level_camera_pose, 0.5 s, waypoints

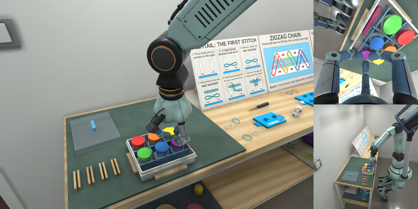R 47 343 398, 8 99 12, -46 -7 89, 16, tips 0 -16 133, 13 8 132, -14 7 132. Base. Camera 440, 0 51 86, 100 0 0
R512586350508599512454493589016t500500500i500500500m500500500 B500500500

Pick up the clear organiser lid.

R508585352500600501459499591015t500501499m501500500
